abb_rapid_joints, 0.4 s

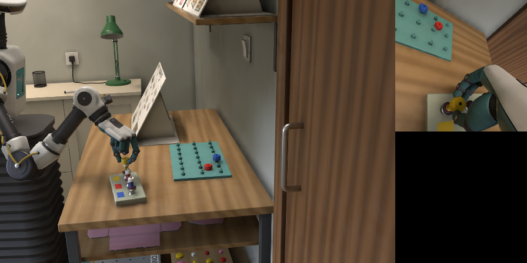R joints 32 25 116 14 -104 23, 524 -355 84, 0 0 -100, 95 -30 0, 19, tips 11 30 124, 25 63 125, 6 65 125, -10 42 56, -22 42 51. Torso joints 238. Base. Camera 735 -1697 594, 1 95 -30, 100 -3 -3
MoveAbsJ [32.1,24.6,115.7,14.1,-103.9,22.6], vmax, fine, tool0;
g_MoveTo 19.2;
Set_thumb [10.9,29.5,123.8];
Set_index [24.5,62.7,124.9];
Set_middle [6.3,64.8,125.1];
Set_ring [-9.9,42.2,56.3];
Set_little [-21.8,41.7,51.3];
Set_torso [238.2];
Set_base [0.0,0.0,0.0];

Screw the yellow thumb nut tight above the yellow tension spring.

MoveAbsJ [32.3,24.6,115.7,14.0,-104.2,22.5], vmax, fine, tool0;
g_MoveTo 23.6;
Set_thumb [10.1,26.0,123.9];
Set_index [24.7,66.0,125.1];
Set_middle [6.4,68.1,125.3];
Set_ring [-10.0,42.0,56.5];
Set_little [-21.9,40.9,52.1];
Set_base [-0.2,0.1,0.0];
